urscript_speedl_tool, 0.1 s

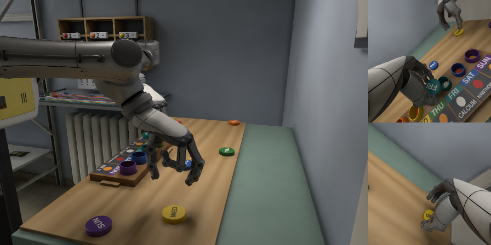R -24 265 518, 0 100 0, 97 0 -26, 58, tips 13 14 134, 26 88 136, 7 88 135, -11 43 71. L -101 261 790, 0 100 0, -87 0 49, 42, tips 14 -20 134, 26 -78 136, 7 -78 135, -11 -47 60. Base. Camera 1208, 0 28 96, 100 0 0

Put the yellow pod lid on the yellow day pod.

speedl(in_tool([-0.138, 0.055, 0.107, 0.00, 0.00, 0.00]), a=5) # right
rq_move(112) # right
set_thumb([0.000, 0.000, 0.000]) # right
set_index([0.000, 0.000, 0.000]) # right
set_middle([0.000, 0.000, 0.000]) # right
set_ring([0.000, 0.000, 0.000]) # right
speedl(in_tool([0.089, -0.031, 0.028, 0.00, 0.00, 0.00]), a=5) # left
rq_move(189) # left
set_thumb([0.000, 0.000, 0.000]) # left
set_index([0.000, 0.000, 0.000]) # left
set_middle([0.000, 0.000, 0.000]) # left
set_ring([0.000, 0.000, 0.000]) # left
set_base([0.000, 0.000, 0.00])
